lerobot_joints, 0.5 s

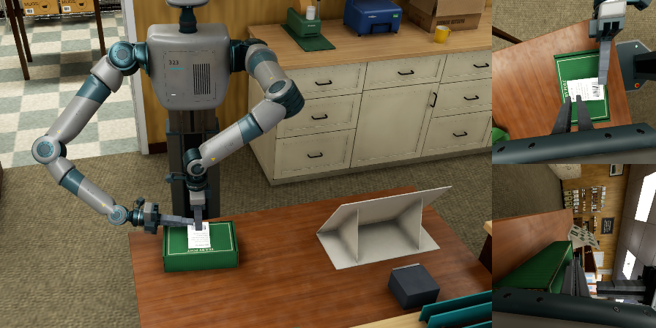R joints 39 44 -87 94 -1 31 -37, 481 -28 100, 13 99 -11, 21 8 97, 0. L joints 98 10 -122 96 95 -59 -7, 572 1 169, 0 0 -100, -100 0 0, 12. Torso joints 828. Base. Camera 1879 -12 1339, -81 11 -58, 11 99 2
{"right_j1.pos": 39.3, "right_j2.pos": 44.4, "right_j3.pos": -87.5, "right_j4.pos": 93.9, "right_j5.pos": -0.8, "right_j6.pos": 31.0, "right_j7.pos": -37.0, "right_grip.pos": 0, "left_j1.pos": 97.6, "left_j2.pos": 9.5, "left_j3.pos": -122.2, "left_j4.pos": 95.6, "left_j5.pos": 94.8, "left_j6.pos": -58.8, "left_j7.pos": -7.1, "left_grip.pos": 10, "t1.pos": 827.6, "forward.pos": 0.0, "left.pos": 0.0, "turn_left.pos": 0.0}

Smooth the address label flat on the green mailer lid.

{"right_j1.pos": 39.5, "right_j2.pos": 44.6, "right_j3.pos": -87.6, "right_j4.pos": 94.4, "right_j5.pos": -0.8, "right_j6.pos": 30.7, "right_j7.pos": -36.8, "right_grip.pos": 0, "left_j1.pos": 92.7, "left_j2.pos": 7.6, "left_j3.pos": -125.4, "left_j4.pos": 91.6, "left_j5.pos": 91.5, "left_j6.pos": -55.1, "left_j7.pos": -6.9, "left_grip.pos": 10, "t1.pos": 824.9, "forward.pos": 0.2, "left.pos": 0.2, "turn_left.pos": 0.0}
